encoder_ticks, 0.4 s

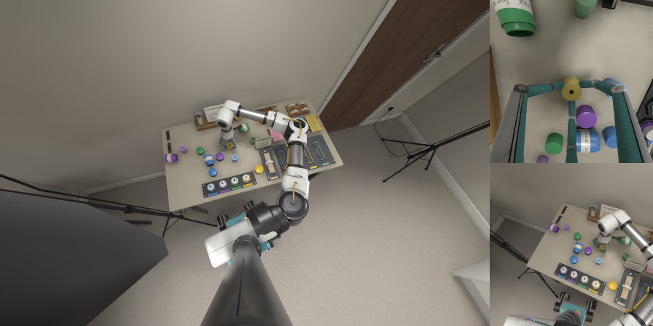R joints 77 41 -79 90 -101 91 80, 545 -148 42, 0 0 -100, -85 53 0, 33, tips 0 -23 199, 21 12 199, -19 12 199. Torso joints 377. Camera 49 -31 1016, 33 -15 -93, -42 -91 0
2923,2517,1147,3077,898,3086,2955,33,0,-23,199,21,12,199,-19,12,199,377

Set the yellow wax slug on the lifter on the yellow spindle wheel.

2959,2550,1172,3164,937,3141,3008,19,0,-11,196,6,3,194,-4,2,194,377
